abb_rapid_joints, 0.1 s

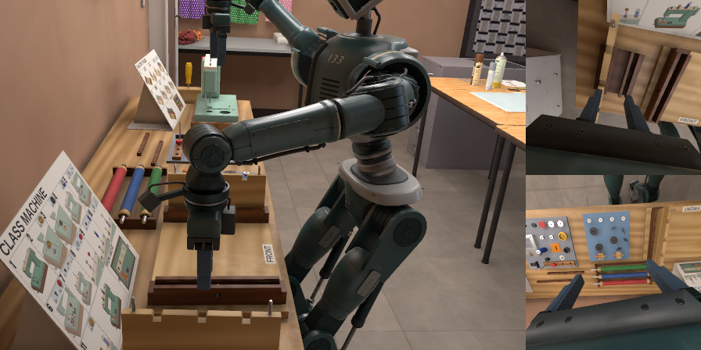R joints 141 50 -111 112 -53 97 -122, 360 -209 409, 0 0 -100, 0 100 0, 110. L joints 107 60 -122 57 -74 81 -19, 508 541 195, 0 0 -100, -21 -98 0, 40. Torso joints 390. Base. Camera 625 1256 651, -25 -89 -37, -97 25 5
T_ROB_R: MoveAbsJ [141.2,49.5,-110.9,111.6,-53.4,96.9,-121.8], vmax, fine, tool0;
T_ROB_R: g_MoveTo 110.0;
T_ROB_L: MoveAbsJ [107.0,60.0,-121.5,57.2,-73.7,81.0,-18.8], vmax, fine, tool0;
T_ROB_L: g_MoveTo 39.9;
Set_torso [390.4];
Set_base [0.0,0.0,0.0];

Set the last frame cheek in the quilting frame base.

T_ROB_L: MoveAbsJ [104.7,58.1,-120.6,49.3,-72.5,81.6,-24.7], vmax, fine, tool0;
Set_base [-0.3,-0.2,0.0];
